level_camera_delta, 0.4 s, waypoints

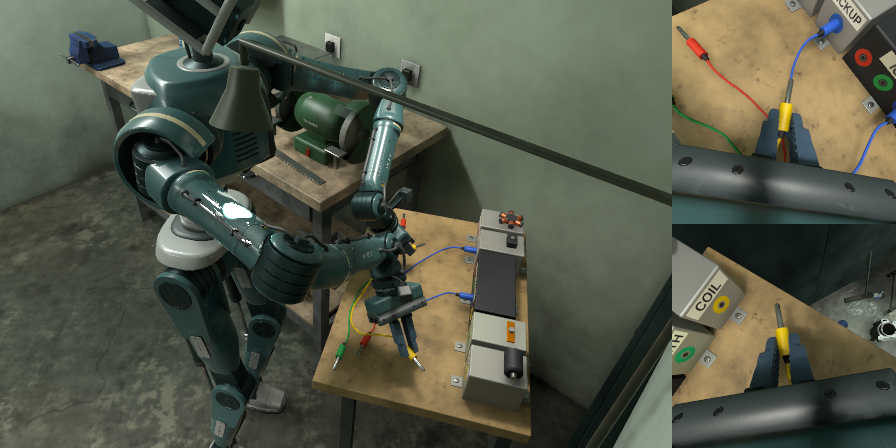R 165 825 641, 30 81 -50, -86 0 -50, 13. L 197 825 944, 53 80 28, 47 0 -88, 13. Base. Camera 897, 2 62 78, 100 -3 0

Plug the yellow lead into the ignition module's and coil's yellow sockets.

R534499495500449500488 L538501378500550500487 B500500500
